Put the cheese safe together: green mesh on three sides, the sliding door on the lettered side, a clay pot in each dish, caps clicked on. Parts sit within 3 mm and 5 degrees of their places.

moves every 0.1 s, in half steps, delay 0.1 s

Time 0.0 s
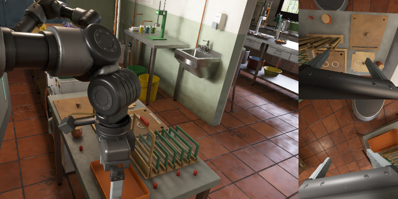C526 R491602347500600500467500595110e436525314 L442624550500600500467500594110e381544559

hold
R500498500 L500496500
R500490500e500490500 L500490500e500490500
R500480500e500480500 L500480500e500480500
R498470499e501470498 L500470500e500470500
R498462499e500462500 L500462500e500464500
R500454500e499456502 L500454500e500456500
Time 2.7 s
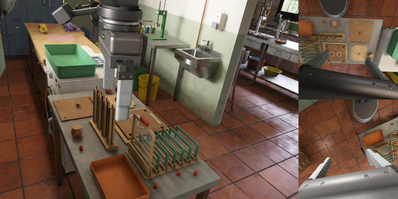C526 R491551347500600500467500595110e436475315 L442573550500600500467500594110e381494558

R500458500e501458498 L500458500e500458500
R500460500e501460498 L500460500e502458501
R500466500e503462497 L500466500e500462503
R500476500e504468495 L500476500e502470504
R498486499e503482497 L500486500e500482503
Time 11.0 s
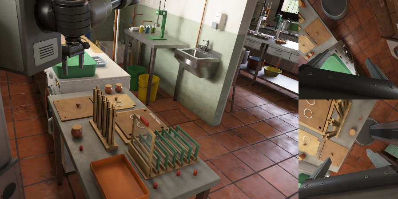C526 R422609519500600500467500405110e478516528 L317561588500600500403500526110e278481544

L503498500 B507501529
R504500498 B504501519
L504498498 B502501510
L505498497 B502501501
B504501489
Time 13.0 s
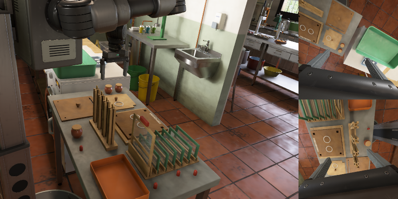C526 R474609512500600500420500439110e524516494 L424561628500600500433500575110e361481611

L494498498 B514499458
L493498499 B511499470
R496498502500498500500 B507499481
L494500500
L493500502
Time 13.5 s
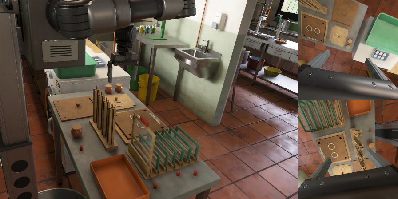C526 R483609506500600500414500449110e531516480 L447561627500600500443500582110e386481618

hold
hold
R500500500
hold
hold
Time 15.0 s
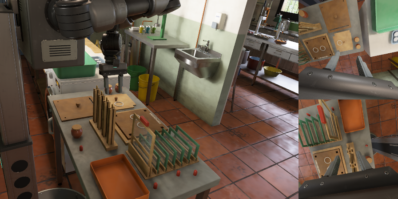C526 R475618489511598481414500449052e518516497 L453582615499600500500500600052e395490622

L524566457500570500500
L521566460500570500500
L521568460498568499500e543552506
L520572462498566499500e544558504
R500500500 L520578465501564498500
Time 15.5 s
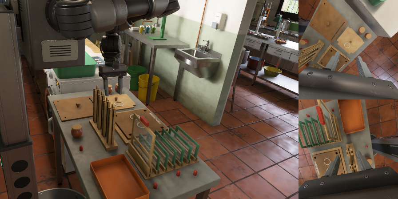C526 R475619488512597481414501449052e517518498 L459600604500600500558501581052e407501624

L519582466501562498500
L514570475500548500500
L508552485500530500500
L502526494498514499500
L498508499
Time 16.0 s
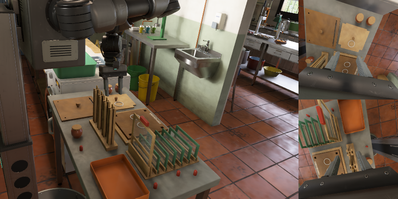C526 R476619488512597481414500449052e518518498 L463617598499600500586501551052e418514623

hold
hold
hold
hold
hold
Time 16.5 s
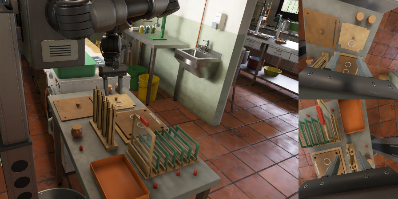C526 R475619488512597481414500449052e518518498 L462617598500600499586500550052e417514623

hold
hold
R500524500
R500548500 L501500498
R500568500
R499578502500502500500
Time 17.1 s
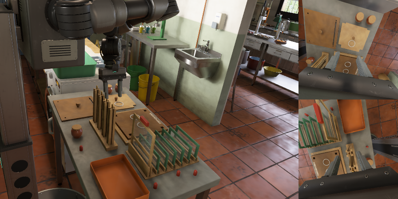C526 R475624488512597481414500449052e518523499 L462617598500600499586500550052e417514623

R499582502
R497578500
R497564500
R499548502500500500460e496540499
R499526502500500500460
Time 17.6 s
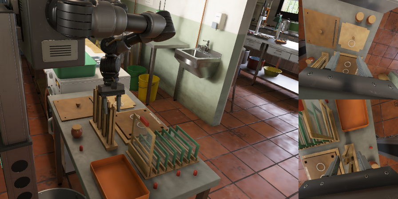C526 R475643488512597480413500450052e518543499 L463617598500600499586500550052e417515623

R500510500500500500460
R500502500
R500500500502500501463
hold
hold
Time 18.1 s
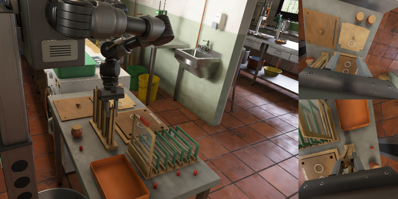C526 R475647489511597480413500450028e517545499 L463617598500600499586500550052e417515623

hold
hold
hold
R500476500
R504452501
R524438515
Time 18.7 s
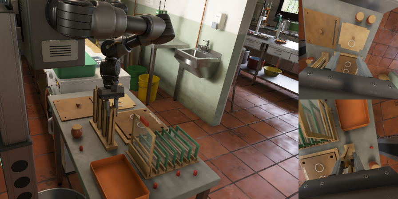C526 R475644489511597481413500450028e518544499 L463617598500600499586500550052e417515623

R548440534
R576454553
R597472566e537442455
R605486571
R610492575
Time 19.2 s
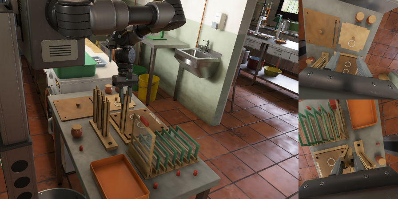C526 R492632500511597480413499450028e525528491 L463617598500600499586500550052e417514623

R606496574
R607496575
R606498574e492492509
R606500574
R607502575
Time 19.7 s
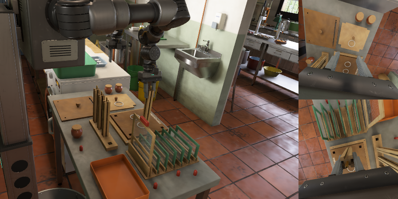C526 R520631519510597480413499450028e527524488 L463617598500600499586500550052e417515623

R603504571e477540533
R586514559e473546537
R565520544e471550536
R536518526e479540524
R511514509e491526508
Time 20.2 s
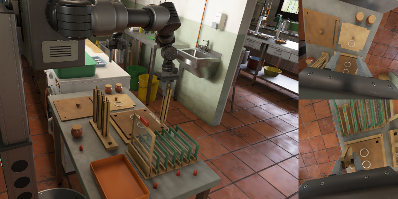C526 R542634535510598481413499450028e521533496 L463617598500600499586500550052e417515623

R498508499e499508502
Re501506498
hold
hold
hold
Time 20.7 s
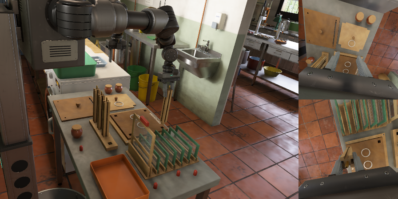C526 R542635535511598481413500450028e520536497 L463617598500600499586500550052e417515623

R498514499
R497528497498498499500
R498532496
R500526500
R500522500
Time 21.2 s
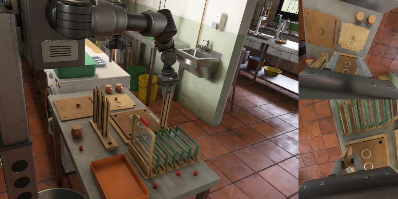C526 R542640534512597480414500449028e519540498 L463617598500600499586500550052e417515623

R500524500
R500520500
R498514499e497524497
R498506499e500516497
hold
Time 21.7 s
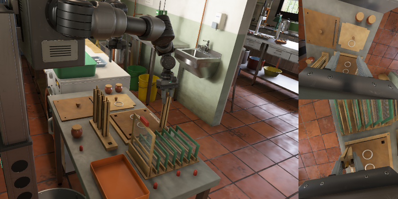C526 R542645535512597480414500449028e517545499 L463617598500600499586500550052e417515623

hold
hold
R500502500500500500514
hold
hold
hold
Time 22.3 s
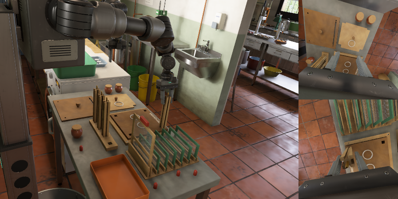C526 R542646534512597480414500449042e517546499 L463617598500600499586500550052e417515623

R500484500
R500456500
R500430500
R498414499
R488420492
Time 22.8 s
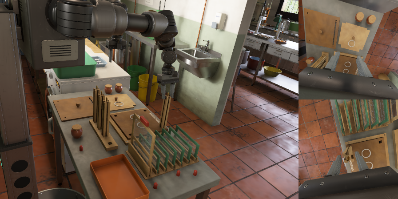C526 R542636535512597480414500449042e520540497 L463617598500600499586500550052e417515623

R465440485502500501500e527438473
R435464475505500504500e525446466
R402478460506500505500e530454457
R385488452508500507510e526460459
R374494446509500508500e519472466
